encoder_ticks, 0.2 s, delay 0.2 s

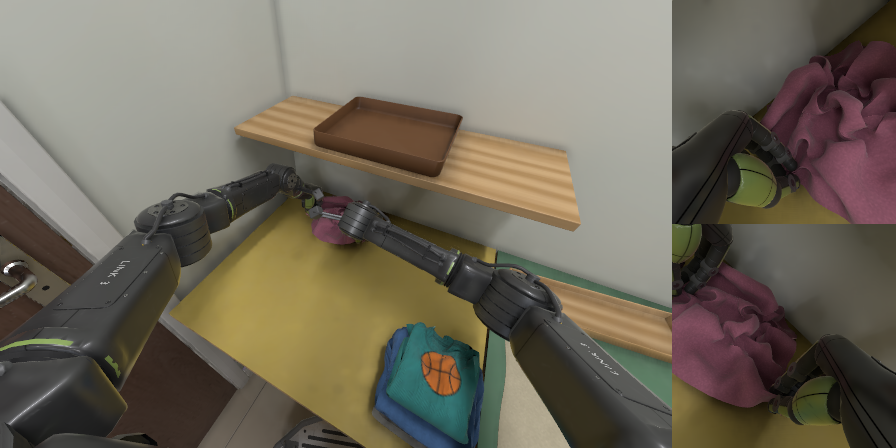R joints 61 6 -75 73 18 -79 76, 598 11 36, 10 -2 -99, 98 -17 10, 0, tips 15 38 126, 22 52 126, 4 51 127, -13 47 121, -28 49 109. L joints 75 18 -90 37 88 -39 -5, 700 167 15, -1 0 -100, -92 39 1, 1, tips 16 -37 125, 21 -55 126, 4 -53 125, -13 -48 122, -28 -51 109. Torso joints 353. Base. Head 8 45. Camera 103 12 583, 70 9 -71, 14 -99 0
2743,2118,1198,2876,2251,1145,2909,0,15,38,126,22,52,126,4,51,127,-13,47,121,-28,49,109,2897,2254,1020,2472,3055,1608,1990,1,16,-37,125,21,-55,126,4,-53,125,-13,-48,122,-28,-51,109,353,0,0,2048,2137,2562

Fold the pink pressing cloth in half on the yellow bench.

2743,2117,1198,2876,2251,1145,2909,0,16,60,118,20,43,122,5,45,124,-13,48,121,-28,49,109,2893,2252,1019,2470,3054,1611,1989,0,15,-45,124,21,-48,125,4,-47,125,-13,-47,122,-27,-49,109,353,0,0,2048,2136,2564
